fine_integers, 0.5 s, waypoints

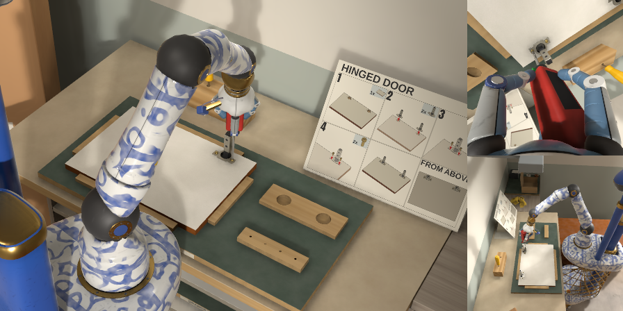R 544 92 175, 25 21 -95, 73 60 33, 42, tips 0 -26 145, 26 17 145, -25 18 145. Base. Camera -597 -817 1411, 57 46 -68, 65 -76 4
54381,9239,17518,12718,26845,4532,4245,0,-2568,14483,2565,1734,14522,-2502,1837,14519,0,0,0

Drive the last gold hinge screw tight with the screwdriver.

54315,9250,16881,12862,26803,4423,2713,-100,-1098,13881,-1655,187,11919,1857,295,11550,2,1,0
